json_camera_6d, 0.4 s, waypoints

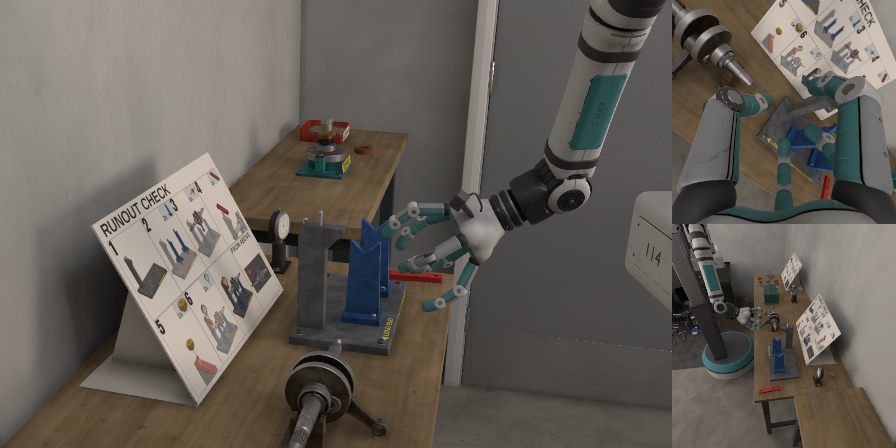R 112 54 1229, -86 45 24, 17 -20 97, 54, tips 0 -35 147, 52 -17 147, 21 29 146, -20 28 146, -71 -23 147. Base. Camera 657, 3 -94 -34
{"arm": {"position": [0.112, 0.054, 1.229], "rotation": [-0.486, -0.869, -0.092, 0.169, -0.197, 0.966], "gripper": 0.054, "thumb": [0.000, -0.035, 0.147], "index": [0.052, -0.017, 0.147], "middle": [0.021, 0.029, 0.146], "ring": [-0.020, 0.028, 0.146], "little": [-0.071, -0.023, 0.147]}, "base": [0.000, 0.000, 0.000]}

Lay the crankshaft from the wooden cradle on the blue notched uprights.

{"arm": {"position": [0.056, 0.156, 1.110], "rotation": [-0.419, -0.907, 0.047, 0.256, -0.068, 0.964], "gripper": 0.053, "thumb": [0.000, -0.035, 0.147], "index": [0.052, -0.018, 0.147], "middle": [0.020, 0.029, 0.146], "ring": [-0.020, 0.028, 0.147], "little": [-0.071, -0.023, 0.147]}, "base": [0.000, 0.000, 0.000]}
